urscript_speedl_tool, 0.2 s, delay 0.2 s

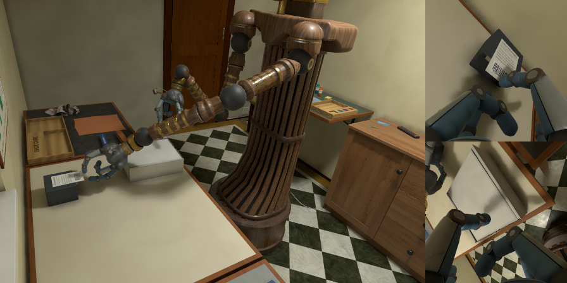R -192 635 1375, -22 84 -49, 80 45 40, 75, tips 0 -28 179, -26 0 114, 0 67 179, -140 0 161. L -460 729 997, -78 53 -34, -45 -85 -28, 28, tips 0 20 172, -26 0 113, 0 -27 178, -139 0 161. Base. Camera 1568, 4 47 88, 100 -9 0

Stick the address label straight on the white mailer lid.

speedl(in_tool([0.000, 0.000, 0.000, 0.00, 0.00, 0.00]), a=5) # right
rq_move(156) # right
set_thumb([0.000, 0.000, 0.000]) # right
set_index([0.000, 0.000, 0.000]) # right
set_middle([0.000, 0.000, 0.000]) # right
set_ring([0.000, 0.000, 0.000]) # right
speedl(in_tool([-0.004, 0.019, 0.031, 0.00, 0.00, 0.00]), a=5) # left
rq_move(218) # left
set_thumb([0.000, 0.002, 0.011]) # left
set_index([0.000, 0.000, 0.000]) # left
set_middle([0.000, 0.000, 0.000]) # left
set_ring([0.000, 0.000, 0.000]) # left
set_base([0.000, 0.000, 0.00])
